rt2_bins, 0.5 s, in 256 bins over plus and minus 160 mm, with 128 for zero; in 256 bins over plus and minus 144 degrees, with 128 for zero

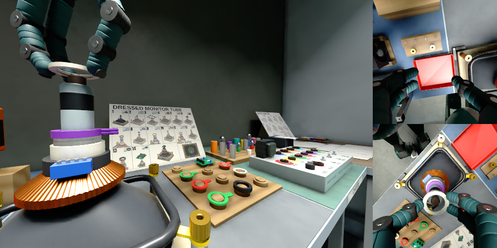R 340 94 259, 0 0 -100, 31 95 0, 35, tips 0 -26 145, 12 26 147, -12 26 147. L 346 333 228, 0 0 -100, 17 -99 0, 53, tips 0 36 145, 12 -34 146, -12 -35 147. Base. Head -7 2. Camera 183 -11 197, 99 -12 -4, -12 -99 0

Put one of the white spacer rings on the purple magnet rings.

0 128 127 116 129 129 128 214 128 128 128 128 128 128 128 128 128 128 128 128 128 128 128 146 128 128 128 128 128 128 128 128 128 128 128 128 128 128
